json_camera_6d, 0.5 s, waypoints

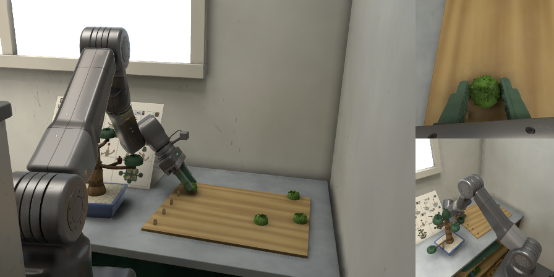R -54 147 1276, 59 79 15, -14 28 -95, 39. Base. Camera 555, 2 -96 -29
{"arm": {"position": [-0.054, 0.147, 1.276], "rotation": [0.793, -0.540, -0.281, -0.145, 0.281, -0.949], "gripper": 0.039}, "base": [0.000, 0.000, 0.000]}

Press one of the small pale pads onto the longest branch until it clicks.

{"arm": {"position": [-0.074, 0.031, 1.244], "rotation": [0.793, -0.540, -0.282, -0.145, 0.282, -0.948], "gripper": 0.031}, "base": [0.000, 0.000, 0.000]}
